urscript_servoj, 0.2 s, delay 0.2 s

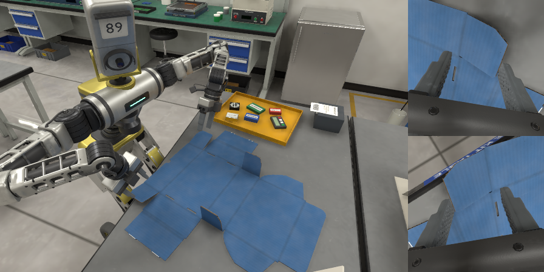R joints 99 81 -86 136 112 -78 56, 292 -206 76, 1 39 -92, 0 92 39, 60. L joints 113 73 -102 137 112 -71 63, 293 168 74, 0 -39 -92, 0 92 -39, 60. Torso joints 241. Base. Camera 752 -517 702, -43 64 -64, 83 56 1
servoj([1.7264, 1.4068, -1.5072, 2.3774, 1.9628, -1.3682, 0.9780]) # right
rq_move(117) # right
servoj([1.9674, 1.2674, -1.7754, 2.3989, 1.9584, -1.2427, 1.0948]) # left
rq_move(117) # left
set_torso([0.241])
set_base([0.000, 0.000, 0.0000])

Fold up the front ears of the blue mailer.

servoj([1.6265, 1.4091, -1.5623, 2.4047, 1.8444, -1.2638, 0.9679]) # right
servoj([1.8621, 1.2598, -1.8272, 2.4200, 1.8250, -1.1438, 1.0997]) # left
